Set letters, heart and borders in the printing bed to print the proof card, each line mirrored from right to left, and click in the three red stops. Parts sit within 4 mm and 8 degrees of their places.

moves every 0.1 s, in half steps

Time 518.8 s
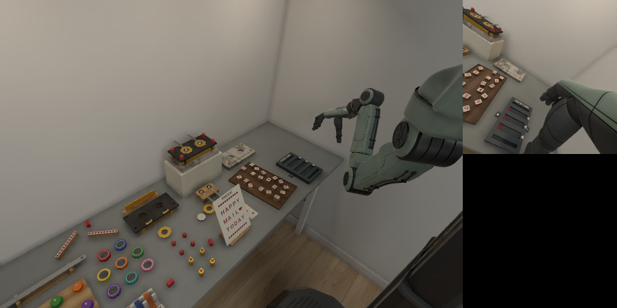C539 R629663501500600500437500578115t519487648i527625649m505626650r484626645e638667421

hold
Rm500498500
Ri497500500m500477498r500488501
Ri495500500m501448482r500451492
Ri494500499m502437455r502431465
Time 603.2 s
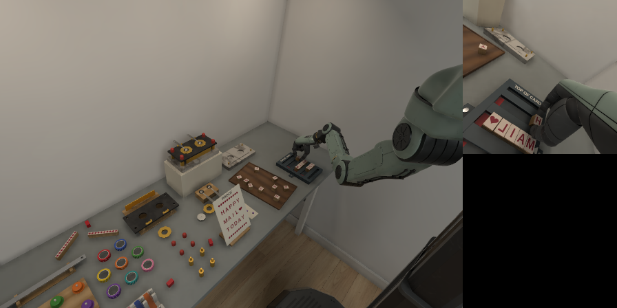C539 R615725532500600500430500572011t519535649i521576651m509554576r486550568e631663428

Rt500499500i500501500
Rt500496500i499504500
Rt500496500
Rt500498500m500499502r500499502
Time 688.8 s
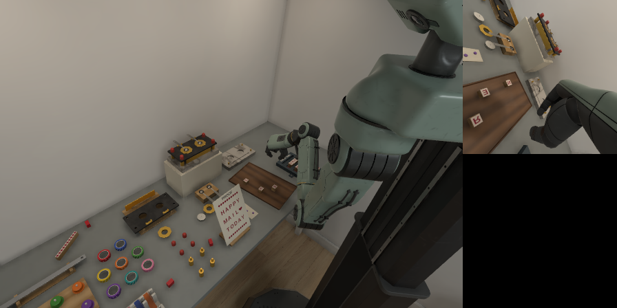C539 R570694491514593535407500537015t519533649i520580650m508553589r487548580e583677387

hold
B500500501
B500500506
B501500515
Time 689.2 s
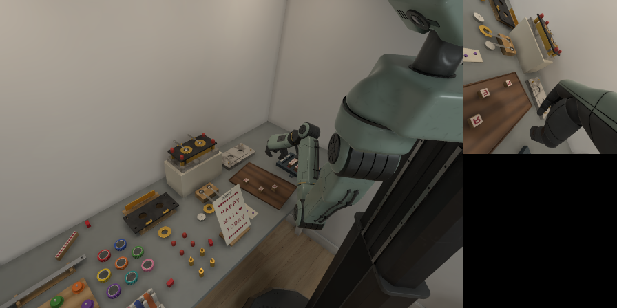C539 R569694491513593535407499537015t519533649i520580650m508553589r487548580e583677387

B501500525
B502500533
R496500497 B502500541
B502500548
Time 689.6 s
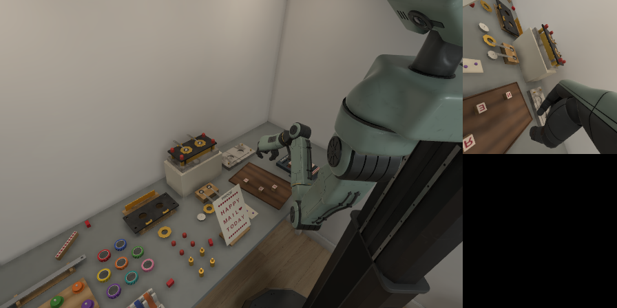C539 R558694488510593536404499530015t519533649i520580650m508553589r487548580e579677385

B502500554
B503500558
B504500561
R498500499 B504500564
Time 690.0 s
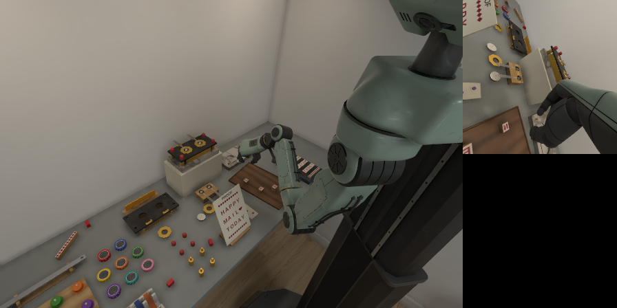C539 R531694477503593537401499511015t519533649i520580650m508553589r487548580e572677381

B503500565
B503500564
B503500562
B503500559
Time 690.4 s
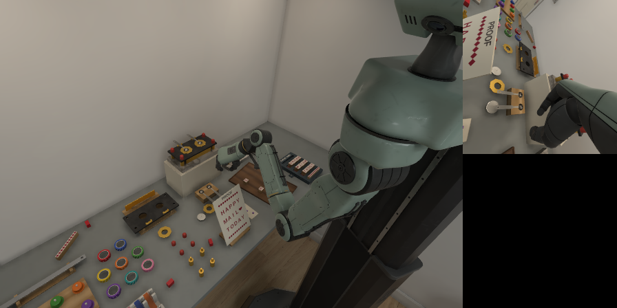C539 R506694461496593537400499491015t519533649i520580650m508553589r487548580e565677375

B503500555
B503500549
B502500543
B502500534
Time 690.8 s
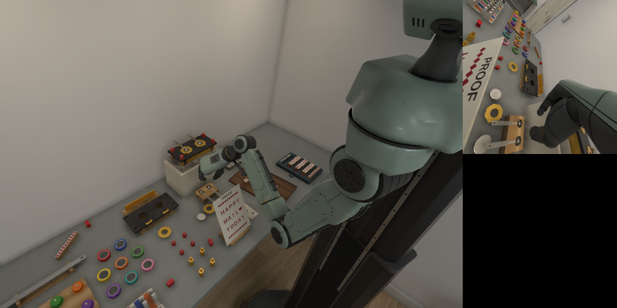C539 R488694445490593536403500476015t519533649i520580650m508553589r487548580e561677370

R503498503 B502500526
B501500517
R501500501 B500500509
B503500503
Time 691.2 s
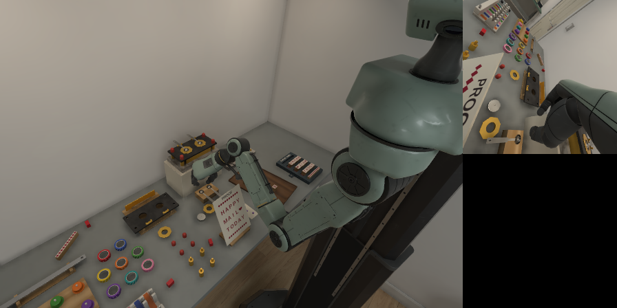C539 R483694439488593536405499470015t519533649i520580650m508553589r487548580e559677368

B510500503
B520500506
B529500511
B537501515
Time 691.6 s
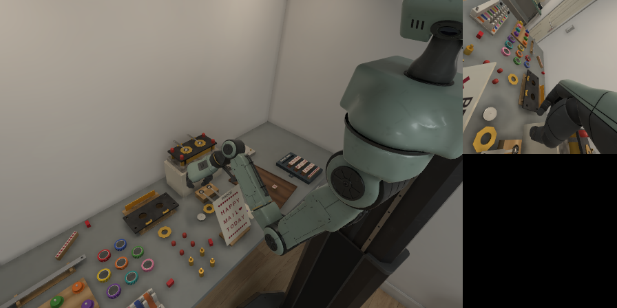C539 R476694434487593535405499469015t519533649i520580650m508553589r487548580e553677363

B544501518
B550501518
B554501519
B557501520
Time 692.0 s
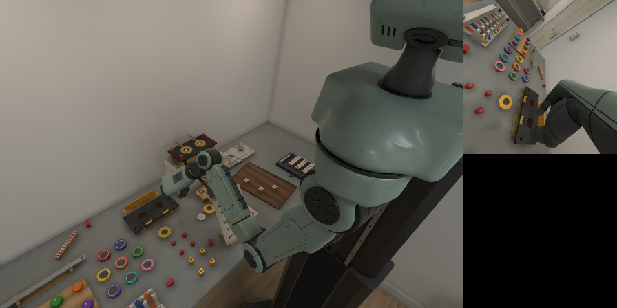C539 R454694414486593535407499464015t519533649i520580650m508553589r487548580e534677348

R497500497 B559501521
B561501521
B559501521
B557501520
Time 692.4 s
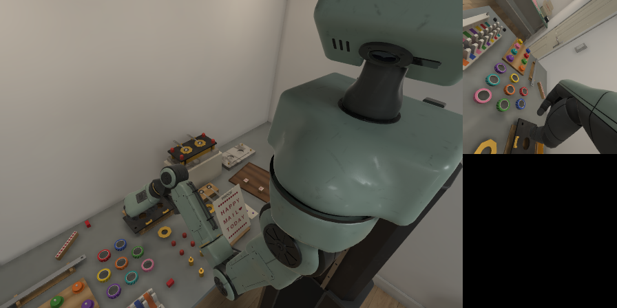C539 R428694389484593534409499458015t519533649i520580650m508553589r487548580e513677329

B553501518
R502500503 B548501516
B541501514
B534501511
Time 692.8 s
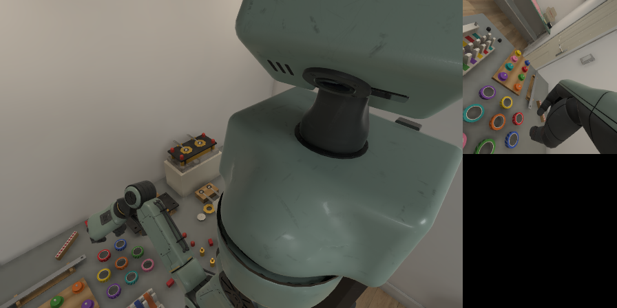C539 R410694370482593533412500453015t519533649i520580650m508553589r487548580e497677312

R504498502 B526501508
B516500505
B507500501
hold
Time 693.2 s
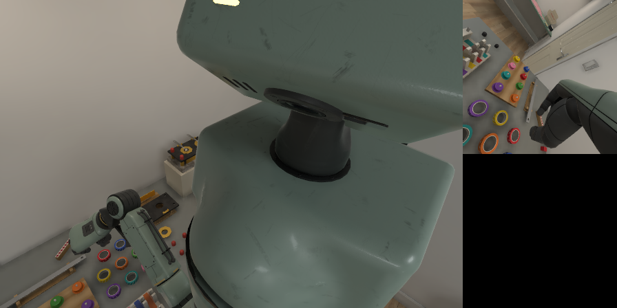C539 R402694360481593533413500451015t519533649i520580650m508553589r487548580e491677306

hold
hold
hold
R478506506499506498500t500501500
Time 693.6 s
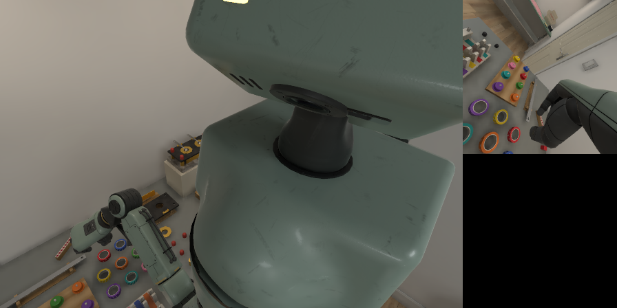C539 R402694361481593532413499451015t519533649i520580650m508553589r487548580e491677306

R457514517495514496500t500504500i500496500
R433524529492524495500i500497499
R413530535490530495500t500501500i500499500
R404534538490534495500
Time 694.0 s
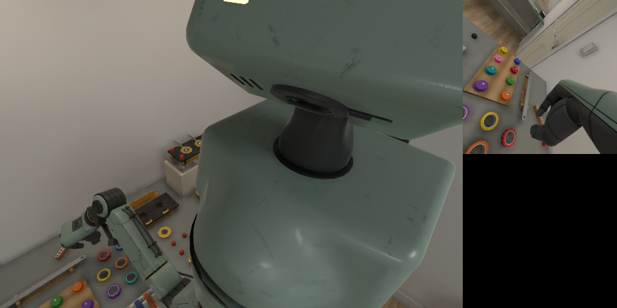C539 R392698365489595530407500464010t519536649i521577649m508553589r487548580e482672311

R402534539491534496500t500504499i500496500m500499499r500500499
R407532536493534500500t500501500i500499500m500499500r500500501
R412530533496532500500t500502500i500498500r500500501
R418530532496532500500t501506498i501494498m500500498r500500498
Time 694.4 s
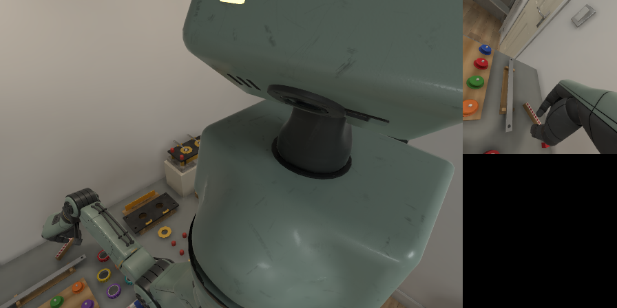C539 R369707374500597524400502491008t519537648i521576650m508552589r487548580e467663318

R426528529497530502500t500499500i500500501m499500501r500500499
R438526524498526504500i500502501
R454520517500518504500r500500501
R470514512500512504500r500500501
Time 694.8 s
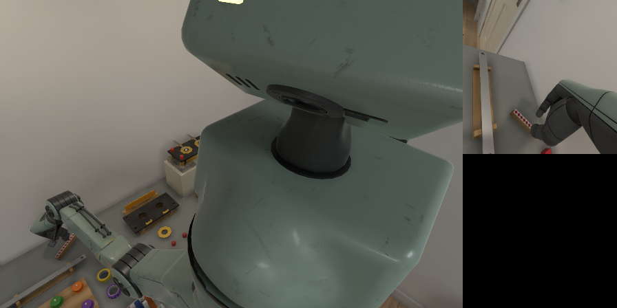C539 R356713380504598520401502510008t519537648i521576650m507552590r487548579e455653322

R486506504500506504500
hold
hold
hold
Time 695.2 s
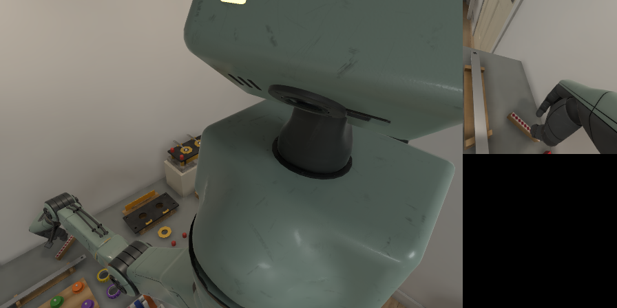C539 R354714380503598520401500513008t519536648i521576650m507552590r487548580e454652322

hold
R502528511500502500500
R503556520
R502562515502502499500
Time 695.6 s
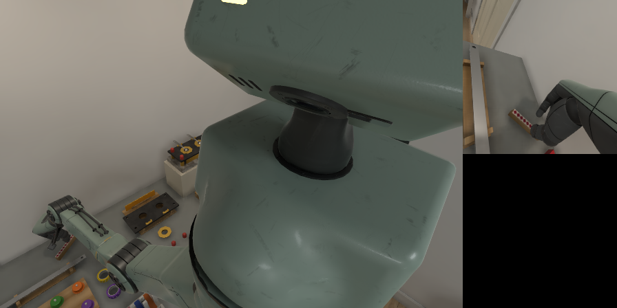C539 R354720382503598520401500514008t519536648i521576650m507552590r487548580e453650324

R500550504
R500534500501500502500
R502520499
R502508499
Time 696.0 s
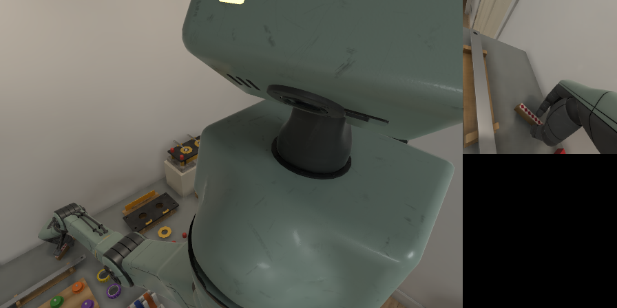C539 R354728383503598521401500514008t519536648i521576650m507552590r487548580e451647325

hold
hold
hold
hold
R500500500t500503500i500496500
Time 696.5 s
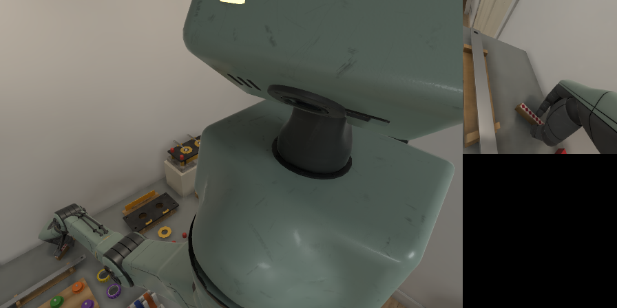C539 R354728383503598521401500514008t519537648i521576650m507552590r487548580e451647325

Rt500504500i500494500
Ri500494500
R500500500t500503501i501494500
Rt500503501i501494500
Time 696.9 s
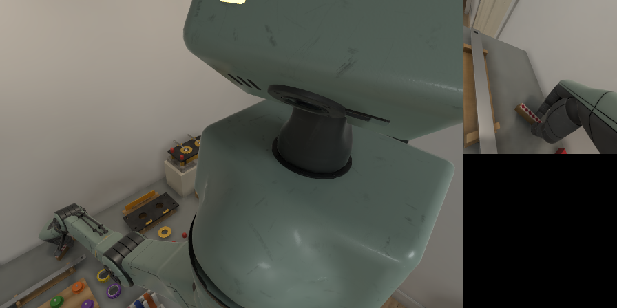C539 R354728383503598521401500514001t520540649i522569651m507552590r487548580e451647325

R500500500t500500499i500498499
Rt501505498i501493498m500500498r500500499
R500498500t501511496i502489496m501499496r500500496
R500482500t501515496i502486495
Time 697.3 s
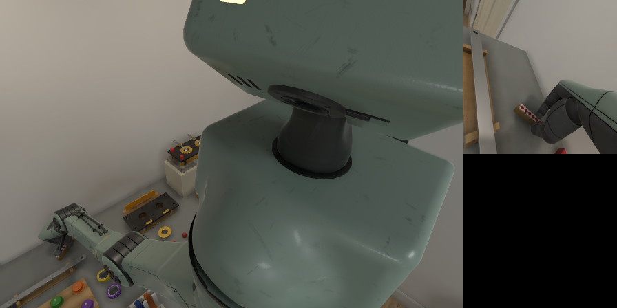C539 R354728383503598521401500514000t519541648i522567650m508552587r487548577e451647325

R502462499i502487495m500500496r500500496
R502436499t502515496i502487495m500500496r500500497
R501418497m500500496r500500497
R500400496501496502500m500500496r500501497
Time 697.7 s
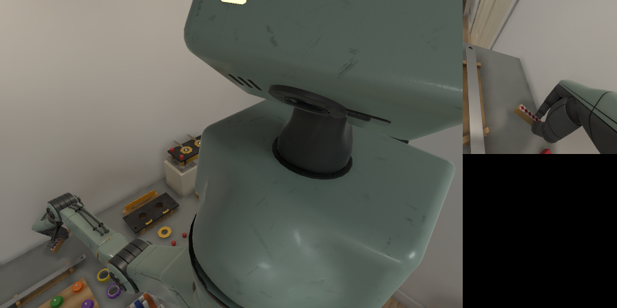C539 R354713383502598521401499514000t519542648i522567650m508552582r487549573e454651323

R500388493504490502500
R504380491507488503500m500500496r500501497
R504380488507486503500
R505380485505486504500m500501497r500501497
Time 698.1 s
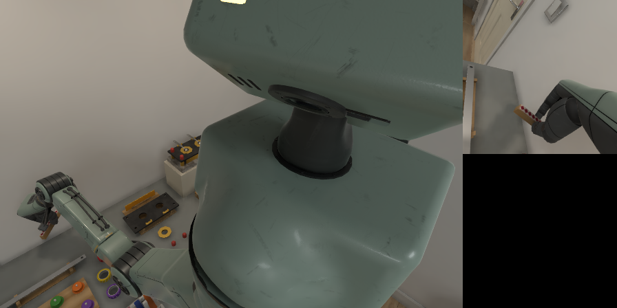C539 R355687380497596526400496504000t519542648i522567650m508552578r487550570e456653322

R507380484507486507500
R509382485510486508500
R511386484510486508500m500501499r500501499
R509398485509488506500
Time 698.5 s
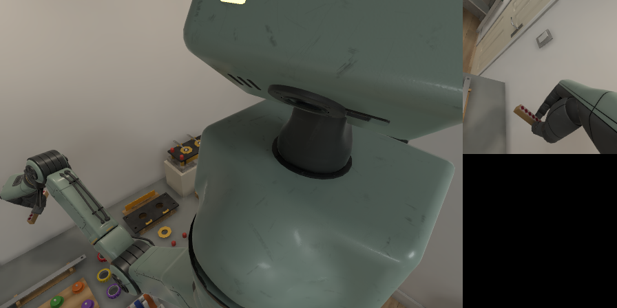C539 R356662377487594533401489493000t519542648i522567650m508553576r487551568e455652323

R506418487507490507500
R503448493
R502480499501498502500
hold
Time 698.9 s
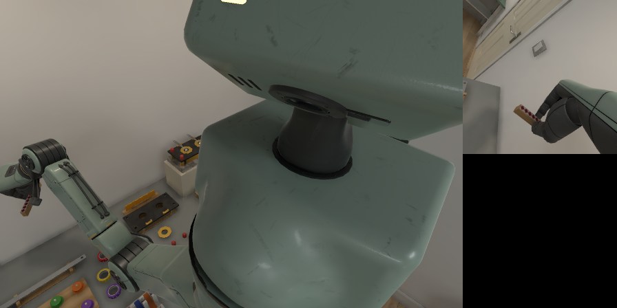C539 R357652376483592535402486489000t519542648i522567650m508554576r487551567e454650324

hold
hold
B498500499
B493500495
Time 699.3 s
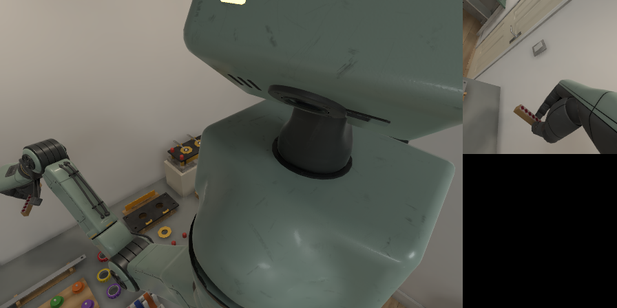C539 R357653377483592535402486489000t519542648i522567650m508554576r487551567e454650324

B487500490
B481500485
Rt503514496 B476500481
B470501477
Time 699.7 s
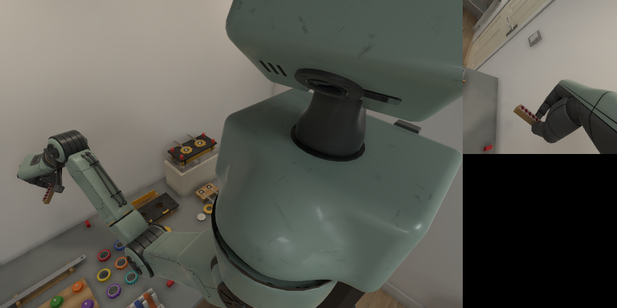C539 R368653391485592535401486494000t519542648i522567650m508554576r487551567e461650332

B465501472
R504500502 B460501470
B455501467
R504498502 B450502463
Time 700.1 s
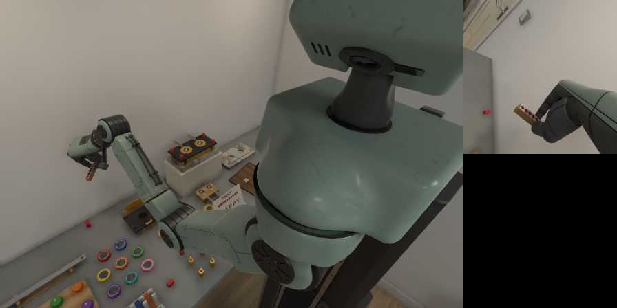C539 R391653419489592537401486504000t519542648i522567650m508554576r487551567e478650351

B447502459
B444502458
B441502457
B439503454
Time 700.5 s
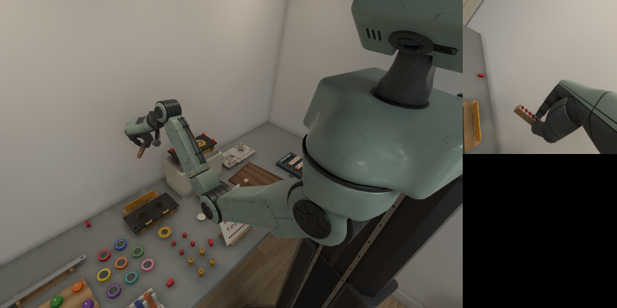C539 R428653453494592538402486517000t519542648i522567650m508554576r487551567e503650373

R503498500 B437503452
B436503452
B436503453
B436503452
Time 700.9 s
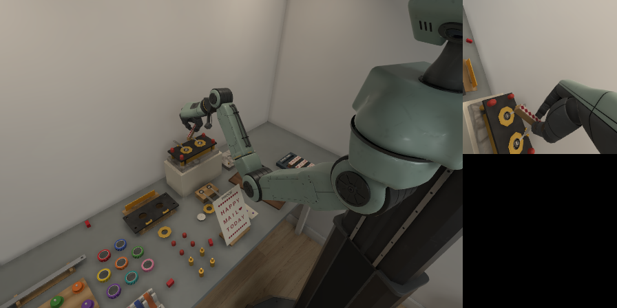C539 R474653486499592538406486532000t519542648i522567650m508554576r487551567e536650395

B436503453
B437503453
B439503455
B441503457
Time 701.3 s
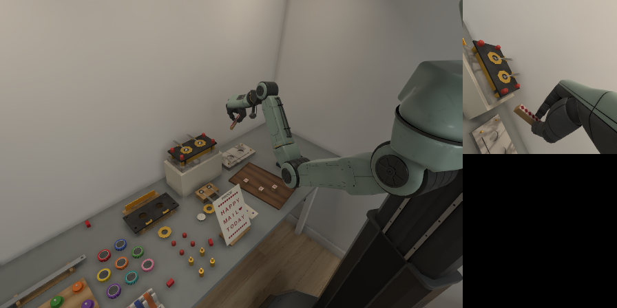C539 R523653510505592538412486545000t519542648i522567650m508554576r487551567e572650412

B444503459
B447502461
B451502465
B455502467
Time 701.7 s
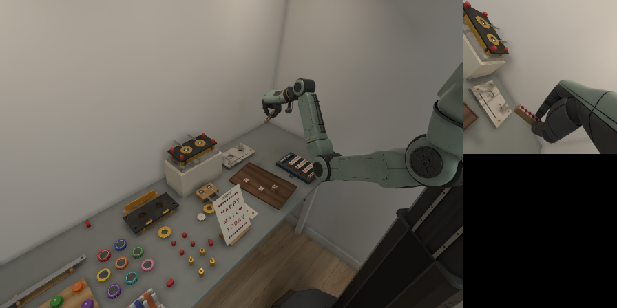C539 R566652525509592537418486555000t519542648i522567650m508554576r487551567e603650421

B460502470
R496500499 B465501475
Rt504514495 B470501479
R495500496501500498500 B476501482
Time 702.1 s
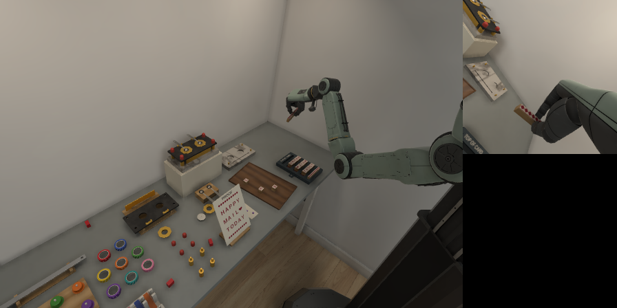C539 R592653531512592536422486561000t520542648i522567650m508554576r487551567e625650426

R495500497 B482501486
B488501491
R496500499 B493501495
hold
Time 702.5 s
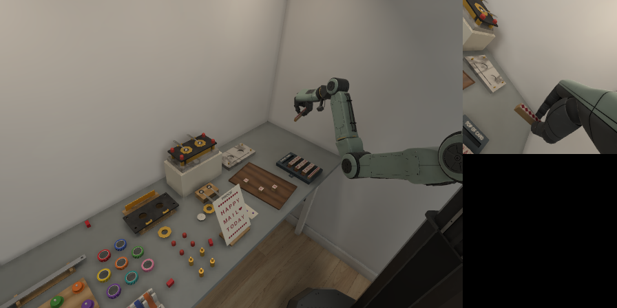C539 R602653533513592536423486563000t520542648i522567650m508554576r487551567e633651426

hold
hold
hold
hold
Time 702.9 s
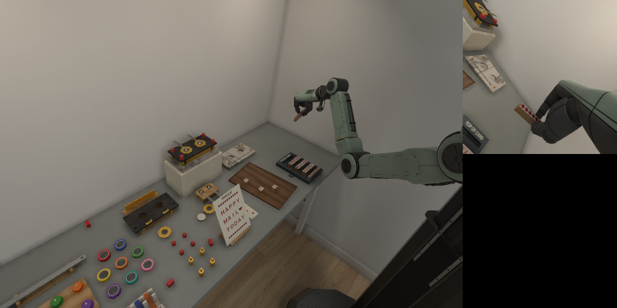C539 R602653533513592536423487563000t520542648i522567650m508554576r487551567e633650427

hold
hold
hold
R498524500498500502500
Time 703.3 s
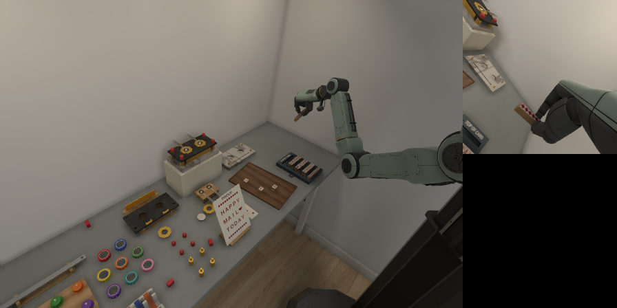C539 R602653533513592536423486563000t520542648i522567650m508554576r487551567e633650427

R498552500495502503500
R497582497490502506500
R495602497490502508500
R495618495490504508500
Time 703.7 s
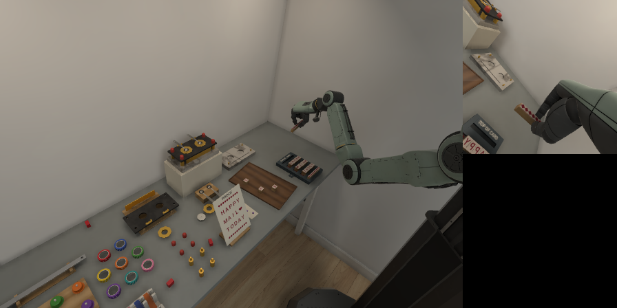C539 R601673532510595529425488565000t520542648i522567650m508554576r487551567e634655423

R495622495492504508500
R494624492492504508500
R496624491494504509500
R496618491496504509500
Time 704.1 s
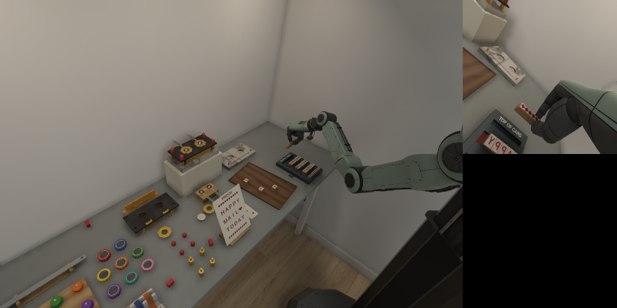C539 R600700530504597522428487568000t520542648i522567650m508554576r487551567e636660417

R498610491496504507500
R497584495
R498560498
R498530498502500500500t502514496
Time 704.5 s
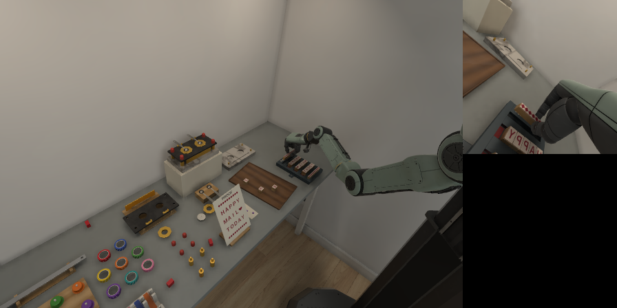C539 R600717529502598521429487570000t520542648i522567650m508554576r487551567e636662415

R500508498
R500498500
hold
hold
R500514500503500505500
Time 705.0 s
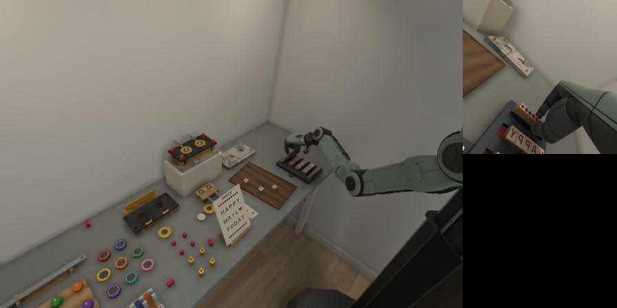C539 R600718529502598521430486570000t520542648i522567650m508554576r487551567e636662414

R500528500506502508500
R500526500505502505500
R500512500
R506506499
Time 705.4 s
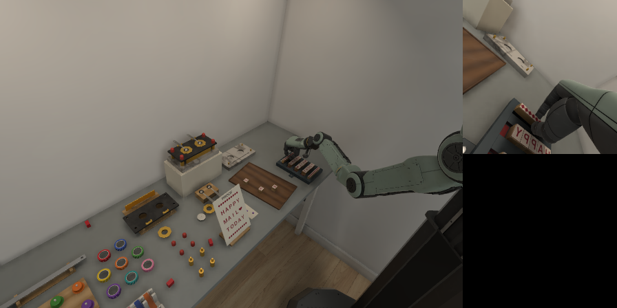C539 R599722530499597524431482570000t520542648i522567650m508554576r487551567e637663413

R510504500
R504502499501500496500
R498502500498498489500
R494504501495498487500
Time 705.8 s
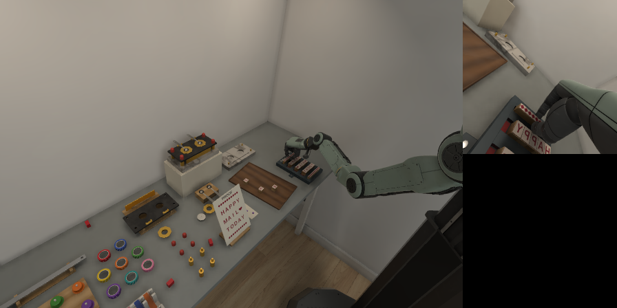C539 R600723529502597524430484569000t520542648i522567650m508554576r487551567e637663413

R491506504493500486500
R493506505492500488500
R496506501492500490500
hold
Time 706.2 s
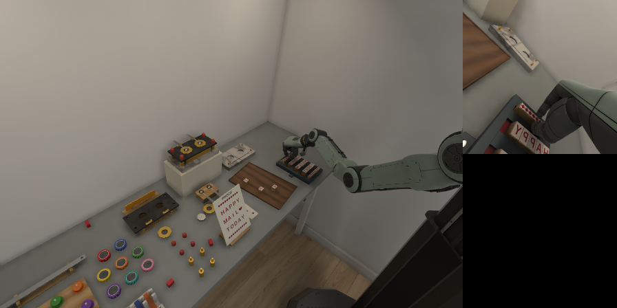C539 R600723530511598519429494570000t520542648i522567650m508554576r487551567e634659417

R498504500
hold
hold
hold
R498498500
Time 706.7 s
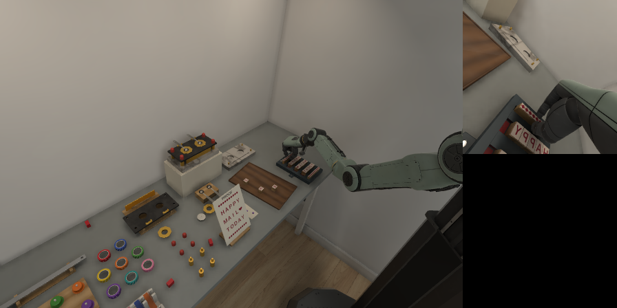C539 R599723530511598518429495570000t520542648i522567650m508554576r487551567e634659418

R498490498
R500480500
R500474500
R500476500
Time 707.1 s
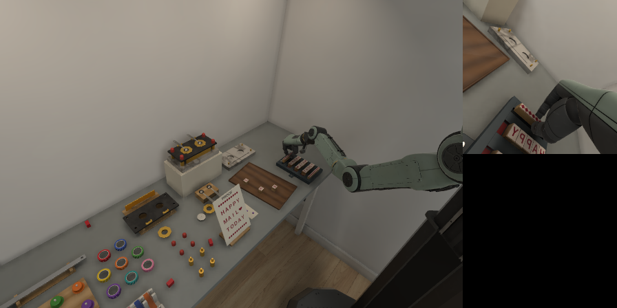C539 R599720530511598518429495570000t520542648i522567650m508554576r487551567e634659417

R500482500
R500490500
hold
hold
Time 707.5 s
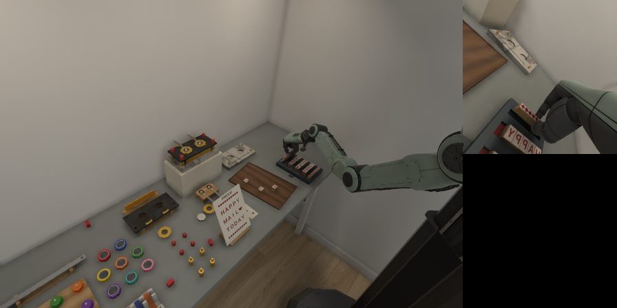C539 R599717530511598518429495570000t520542648i522567650m508554576r487551567e634659417

hold
hold
R501508496506502510500
R501516494514504520500
R506522493518506522500
